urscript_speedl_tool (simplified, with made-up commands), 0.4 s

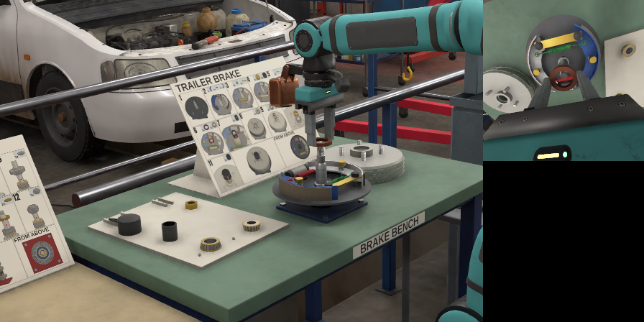R 151 500 1732, 0 100 0, -71 0 -70, 50. Camera 1466, -2 30 95, 100 5 0

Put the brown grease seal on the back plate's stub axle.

speedl(in_tool([0.000, 0.001, 0.060, 0.00, 0.00, 0.00]), a=5)
rq_move(150)
